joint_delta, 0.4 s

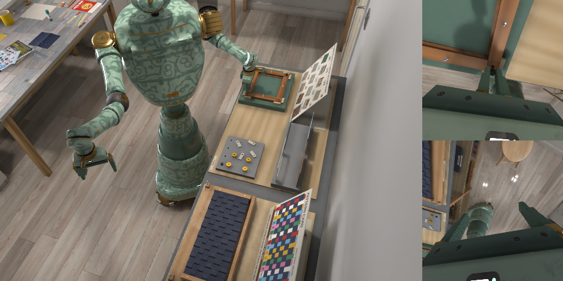R joints 75 -4 39 55 68 158 79, 576 -360 403, 0 1 -100, 0 -100 -1, 110. L joints -51 1 42 125 65 -100 54, 27 434 99, 0 -1 -100, 83 -56 0, 12. Torso joints 490. Base. Camera 1413 -76 1510, -61 12 -79, 26 96 -6

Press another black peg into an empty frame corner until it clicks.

L502498498495492512487494 B500500500
